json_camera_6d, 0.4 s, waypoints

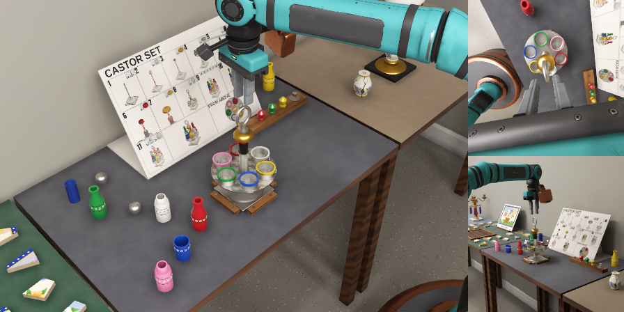R 20 -132 1234, 2 75 66, -62 -51 60, 24. Camera 1009, -2 -75 -66
{"arm": {"position": [0.020, -0.132, 1.234], "rotation": [-0.786, 0.420, -0.453, -0.618, -0.510, 0.598], "gripper": 0.024}}

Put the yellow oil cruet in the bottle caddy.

{"arm": {"position": [0.031, -0.173, 1.287], "rotation": [-0.787, 0.420, -0.453, -0.617, -0.509, 0.600], "gripper": 0.024}}
